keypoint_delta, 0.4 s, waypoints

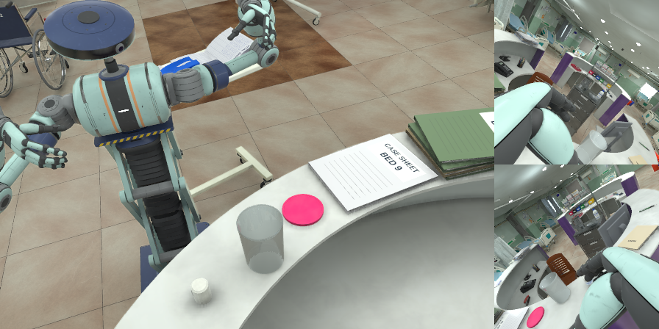R -533 585 832, 86 41 29, 31 4 -95, 96, tips 15 -12 123, 21 106 124, 4 106 125, -13 107 122. L -57 517 1155, -46 37 -81, -86 3 50, 96, tips 15 12 123, 20 -106 124, 4 -95 125, -13 -101 122. Camera 2011, -8 65 76, 99 12 0

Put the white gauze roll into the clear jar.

R500500500500500500500500500 L500500500521499488479501512i495500500m502552454r503561446
